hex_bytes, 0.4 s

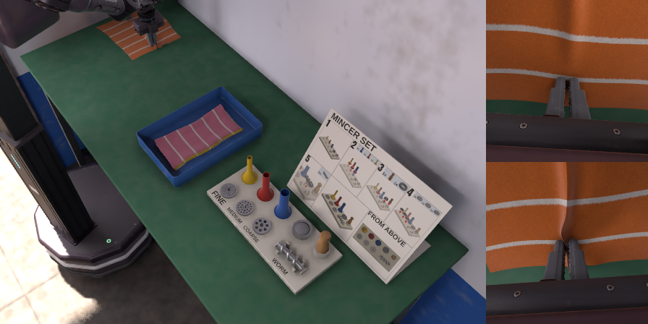R -381 1253 1545, 0 100 1, 80 0 60, 6. L -507 1253 1719, 0 100 1, -80 0 -60, 5. Base. Camera 1267, -1 80 60, 100 1 0

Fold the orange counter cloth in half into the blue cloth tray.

7FB80280080B7F5804FFF8037FF7F58007F9808FFF800800800
